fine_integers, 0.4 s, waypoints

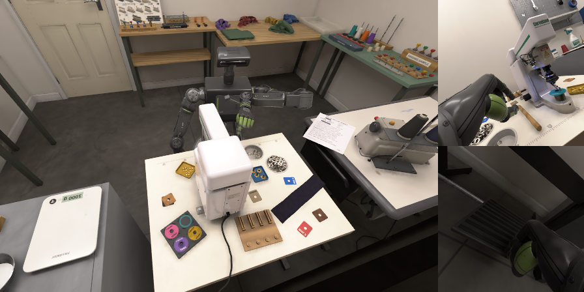R 464 -187 152, 11 11 -99, 98 17 13, 0, tips 21 42 81, 19 39 121, 6 44 74, -10 40 66, -22 39 60. L 443 -5 869, 70 -30 -64, -68 -3 -73, 4, tips 15 -33 124, 16 -61 126, 6 -44 74, -10 -40 66, -22 -39 60. Base. Camera 1119 -190 1515, -67 10 -73, 10 99 4
46405,-18747,15234,20003,23926,2496,0,2070,4210,8088,1878,3938,12128,598,4357,7445,-1009,4030,6634,-2243,3857,5963,44343,-494,86915,-17116,19109,-10871,444,1528,-3273,12398,1593,-6065,12577,630,-4369,7404,-981,-4029,6593,-2167,-3900,5954,0,0,0

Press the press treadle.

45612,-18716,13679,19955,23993,2251,0,2055,4430,8045,1581,5416,12618,611,4326,7526,-1011,4030,6626,-2242,3858,5955,44528,-532,86829,-17130,19117,-10856,423,1512,-3252,12390,1587,-6100,12584,619,-4399,7375,-972,-4067,6523,-2116,-3906,5950,13,7,3
